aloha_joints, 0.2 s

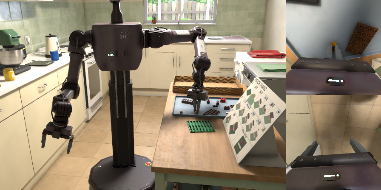R joints 17 11 -4 82 -22 -100 26, 528 -302 -16, -1 -27 -96, 8 96 -27, 110. L joints 86 113 -116 122 -63 -14 61, 221 456 22, 0 0 -100, 56 83 0, 8. Torso joints 733. Base. Camera 1653 50 623, -94 6 -33, 6 100 -2
[1.497, 1.978, -2.020, 2.136, -1.106, -0.243, 1.072, 0.08, 0.297, 0.195, -0.062, 1.432, -0.376, -1.747, 0.450, 1.00, 0.733, 0.000, 0.000, 0.000]

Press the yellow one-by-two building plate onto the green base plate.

[1.497, 1.998, -1.978, 2.158, -1.149, -0.229, 1.083, 0.00, 0.296, 0.195, -0.061, 1.435, -0.376, -1.748, 0.449, 1.00, 0.733, 0.000, 0.000, 0.000]
